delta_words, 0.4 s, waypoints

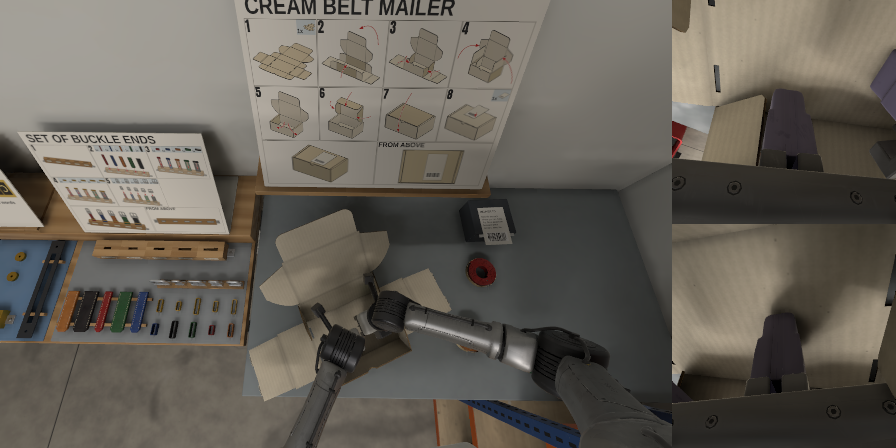R 87 872 48, -22 97 -8, 89 23 39, 0. L 14 830 -13, 0 100 0, 91 0 41, 0. Base. Head -8 69. Camera 888, 0 93 36, 100 0 0

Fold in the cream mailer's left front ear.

R right 18 up 57 away 9 ccw 1 tipright 1 open 30 L left 24 up 55 away 10 cw 18 tipright 1 open 40 B500500500
